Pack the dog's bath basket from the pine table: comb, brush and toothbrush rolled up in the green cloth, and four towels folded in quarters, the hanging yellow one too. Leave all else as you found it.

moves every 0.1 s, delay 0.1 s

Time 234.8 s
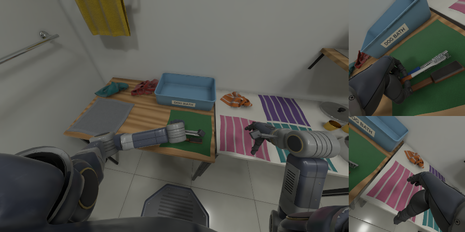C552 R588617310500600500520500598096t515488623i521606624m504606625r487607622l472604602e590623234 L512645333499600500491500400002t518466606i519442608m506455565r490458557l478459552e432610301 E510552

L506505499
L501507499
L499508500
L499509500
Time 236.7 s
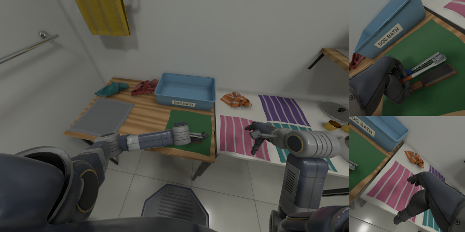C552 R588617310500600500520500598096t515488623i521606624m504606625r487607622l472604602e590624234 L515650333500600500491500400004t517467607i518441608m506455565r490458557l478459552e435612300 E510552

Lt500508500i499491500m500501503r500500502l500501502
Lt500506500m500501505r500500504l500500503
Lm500500506r500501503l500501503
Lm500500506r500500502l500501502
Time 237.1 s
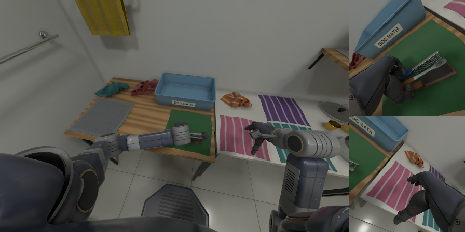C552 R588617310500600500520500598096t515488623i521606624m504606625r487607622l472604602e590624234 L515650333500600500491500400015t517474607i518432608m506456568r490459560l478459554e435612300 E510552

Lr500500502l500500502
Lm500501503r500500502l500500502
Lr500500502
Lr500500502l500500502
Lr500500502
Lr500500502l501500501
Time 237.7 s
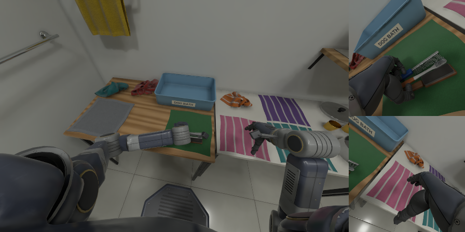C552 R588617310500600500520500598096t515488623i521606624m504606625r487607622l472604602e590624234 L515650333500600500491500400015t517475607i518432608m506457574r490459564l478460558e435612300 E510552

L499496499t499502500i499498500
L499491499500502500500r500501501l501501501
L498487499500503500500t499504500i499496500r500501501
L498486499500503500500
